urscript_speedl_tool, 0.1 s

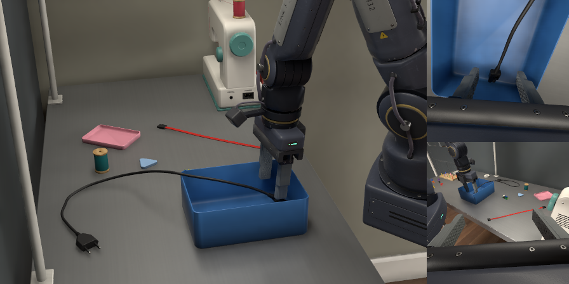R 279 453 1555, -66 24 -71, -74 -4 67, 110. L 89 637 1108, -8 100 2, -34 -5 94, 60. Camera 700, -1 45 89, 100 3 0

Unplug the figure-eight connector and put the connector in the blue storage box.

speedl(in_tool([0.000, 0.000, 0.000, 0.00, 0.00, 0.00]), a=5) # right
rq_move(0) # right
speedl(in_tool([0.015, 0.011, -0.210, 0.04, 0.01, 0.00]), a=5) # left
rq_move(116) # left
